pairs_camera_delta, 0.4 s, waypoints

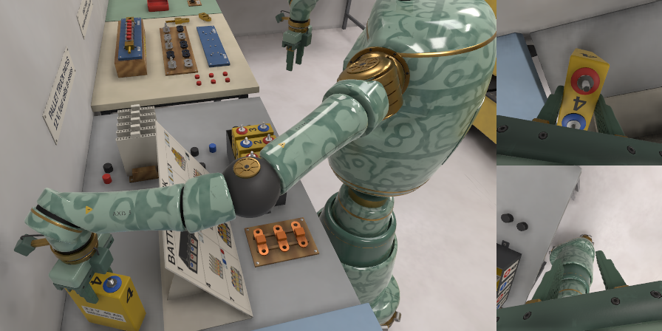R 159 -351 1206, -2 73 68, 59 -54 60, 51. L -287 227 670, -1 73 68, 21 -67 72, 45. Base. Camera 772, 1 -74 -68

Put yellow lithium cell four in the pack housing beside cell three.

R: position x=+0 y=+0 z=+0 | L: position x=+1 y=-7 z=-6 rotation rx=+0.3 ry=-0.1 rz=-0.3 grip=-10 | base forward=+0 left=+0 turn_left=+0.0
